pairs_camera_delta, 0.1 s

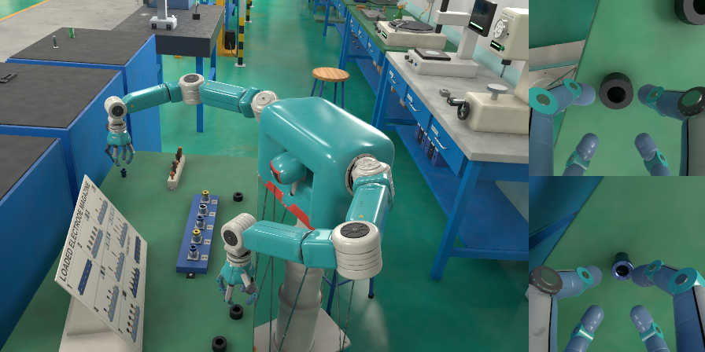R -548 -60 1721, -6 87 49, 99 10 -5, 37, tips 0 -25 123, 25 0 123, 0 25 123, -25 0 123. L -71 313 1167, -7 86 51, -40 45 -80, 49, tips 0 31 123, 32 0 123, 0 -31 123, -31 0 123. Base. Camera 936, 7 -86 -51

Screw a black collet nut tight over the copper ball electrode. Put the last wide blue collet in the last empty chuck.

R: position x=+0 y=+11 z=+9 rotation rx=+0.1 ry=+0.0 rz=+0.1 thumb thumb_x=+0 thumb_y=+0 thumb_z=+0 index index_x=+0 index_y=+0 index_z=+0 middle middle_x=+0 middle_y=+0 middle_z=+0 ring ring_x=+0 ring_y=+0 ring_z=+0 | L: position x=+0 y=+11 z=+6 grip=+1 thumb thumb_x=+0 thumb_y=+0 thumb_z=+0 index index_x=+0 index_y=+0 index_z=+0 middle middle_x=+0 middle_y=+1 middle_z=+0 ring ring_x=-1 ring_y=+0 ring_z=+0 | base forward=+0 left=+0 turn_left=+0.0
